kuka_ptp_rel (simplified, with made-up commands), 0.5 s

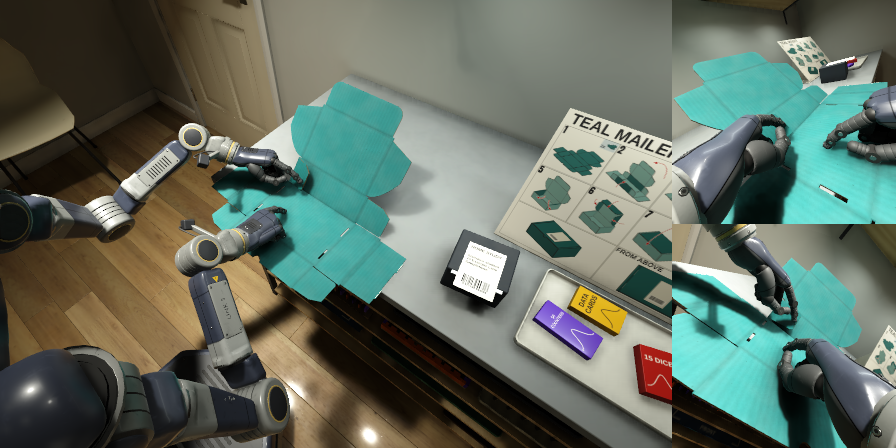R joints 16 26 -70 110 -21 -82 53, 474 13 807, 36 4 -93, 93 8 36, 0, tips 33 78 95, 29 109 122, 6 40 64, -10 37 59, -22 37 55. L joints 38 40 -46 83 73 -64 -22, 571 93 838, 6 -52 -85, -76 53 -38, 0, tips 33 -78 94, 30 -110 122, 6 -40 64, -10 -38 58, -22 -37 55. Torso joints 460. Base. Camera 234 -447 1505, 42 42 -80, 68 -74 -3

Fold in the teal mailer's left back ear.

R: PTP_REL {A1 6.87, A2 2.04, A3 6.59, A4 8.03, A5 13.36, A6 -3.04, A7 -8.48}
R: SET_index({index_x -0.7, index_y 2.4, index_z -0.3})
L: PTP_REL {A1 0.62, A2 12.49, A3 0.05, A4 -3.49, A5 8.37, A6 -12.57, A7 -11.87}
